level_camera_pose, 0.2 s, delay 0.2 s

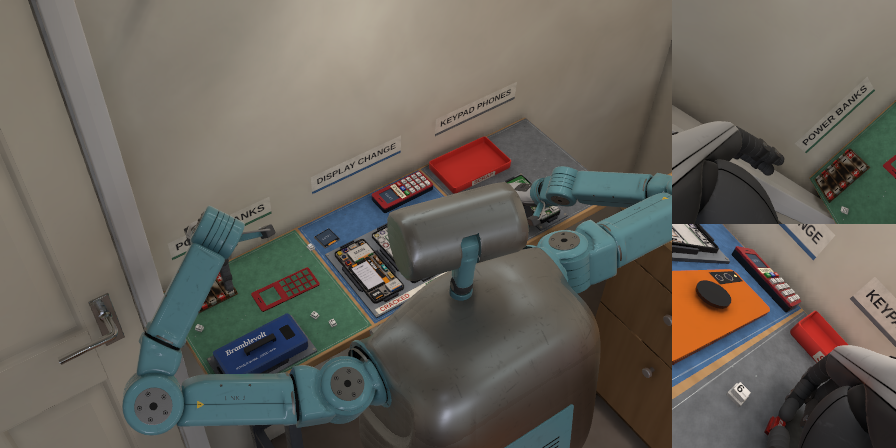R 350 1548 1392, -3 100 4, -63 -5 78, 1, tips 18 34 106, 19 58 108, 6 43 69. L -272 1227 1014, 0 100 0, 53 0 -85, 96, tips 15 12 123, 21 -106 124, 4 -106 125. Base. Camera 1551, -3 74 67, 100 4 0
R587887598497600504437495578001t500500500i500500500m500500500 L432807504500600500553500415096t500500500i500500500m500500500 B500500500

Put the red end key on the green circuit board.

R587886598497600504437495578000t500505498i500495498m500500496
